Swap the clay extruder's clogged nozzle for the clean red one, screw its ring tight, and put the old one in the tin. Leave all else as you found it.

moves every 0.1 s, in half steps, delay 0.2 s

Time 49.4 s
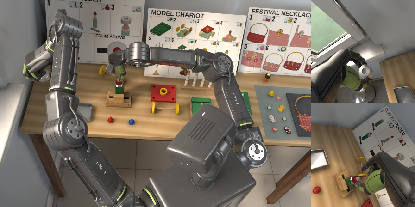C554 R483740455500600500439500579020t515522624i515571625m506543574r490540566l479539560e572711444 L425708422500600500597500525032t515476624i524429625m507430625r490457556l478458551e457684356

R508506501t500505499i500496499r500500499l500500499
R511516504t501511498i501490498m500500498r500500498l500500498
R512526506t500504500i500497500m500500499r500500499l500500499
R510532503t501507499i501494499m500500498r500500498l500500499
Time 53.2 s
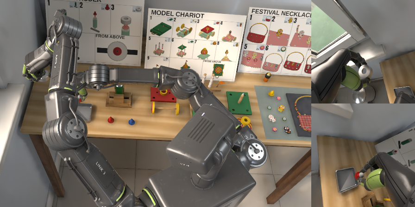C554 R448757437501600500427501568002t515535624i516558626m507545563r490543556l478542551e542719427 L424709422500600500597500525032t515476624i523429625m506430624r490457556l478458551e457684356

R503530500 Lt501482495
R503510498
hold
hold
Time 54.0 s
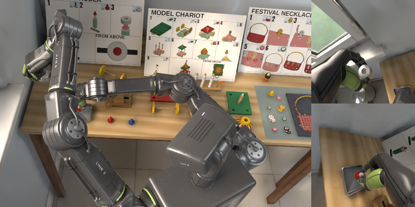C554 R447769436500600500426500568002t515535624i516558626m507545563r490543556l478542551e542724429 L424708422500600500597500525032t514476624i523429625m507430624r490457556l478458551e457684356

R502536499t502511497
R503530498498500501500 Lt503480495m500508498
R503518498
R503508500
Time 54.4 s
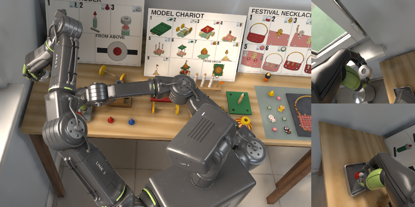C554 R447777436500600500426500568002t515535624i516558626m507545563r490543556l478542551e542727430 L424709422500600500597500525032t514476624i523429625m506430624r490457556l478458551e457684356

hold
hold
hold
R503498500
hold
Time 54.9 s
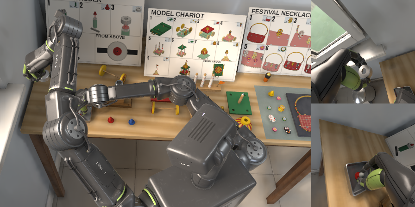C554 R447777436500600500426500568002t515535624i516558626m507545563r490543556l478542551e542728430 L424709422500600500597500525032t514476624i523429625m506431625r490457556l478458551e457684356

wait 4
Lt501481495m500507498
hold
Rt502508497i501492497
R502500499500502500500t500502499i500498499
R502502499500506500500t500499500i500501500
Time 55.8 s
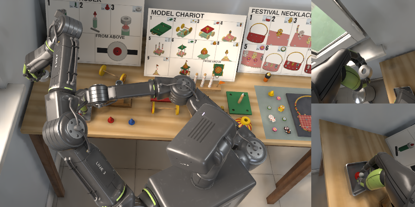C554 R447777436500600500426500568002t515535624i516558626m507545563r490543556l478542551e542728430 L424709422500600500597500525032t514476624i523429625m506430625r490457556l478458551e457684356

Rt500497500i500504500
R503498498t500495500i499506500m500500501
R503496498t500489500i499512500m500501504r500499502l500499501
R502494499500498500500t500491500i499512500m500499504r500498506l500498505
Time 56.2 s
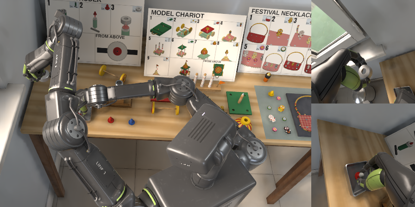C554 R447778436500600500428500570005t515532624i517560625m507545563r490543556l478542551e541728429 L424708422500600500597500525032t514476624i523429625m506430625r490457556l478458551e457684356

R503490500500496500500t500496500i499506500m500499507r500498504l500499504
R503482500501494502500i499500500m500498507r500498506l501499506
R503462498i500498500m500500506r500499505
R503440498500500500500m500500502l501499504
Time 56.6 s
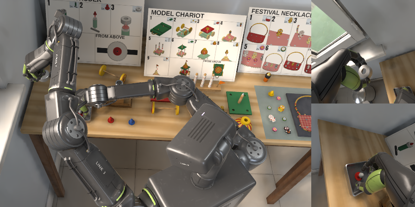C554 R447776436500600500427500568019t515523624i515571625m507544569r490541560l478540555e542727430 L424709422500600500597500525032t514476624i523429625m506430625r490457556l478458551e457684356

R503416500m499500502r500500502l500500502
R504400499r500500501
R515394496500502500500r500500501
R532402493500504500500
